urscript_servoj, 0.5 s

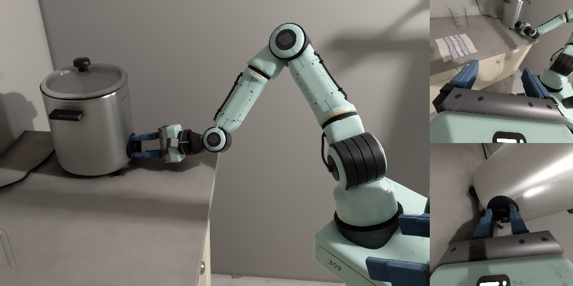R joints -60 -35 -112 125 -12 -53 77, 249 -657 54, 63 -75 -19, -15 -36 92, 36. L joints -3 -14 -4 119 47 69 77, 277 82 272, 16 -89 -44, -99 -17 -1, 94. Torso joints 324. Camera 715 254 692, -53 -66 -53, -77 63 -1
servoj([-1.0516, -0.6088, -1.9469, 2.1853, -0.2029, -0.9319, 1.3448]) # right
rq_move(157) # right
servoj([-0.0442, -0.2494, -0.0677, 2.0768, 0.8156, 1.2025, 1.3428]) # left
rq_move(0) # left
set_torso([0.324])

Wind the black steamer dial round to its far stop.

servoj([-0.9313, -1.0272, -1.6008, 2.1847, -0.0230, -0.8584, 1.9496]) # right
rq_move(184) # right
servoj([-0.0442, -0.2473, -0.0679, 2.0786, 0.8160, 1.2004, 1.3413]) # left
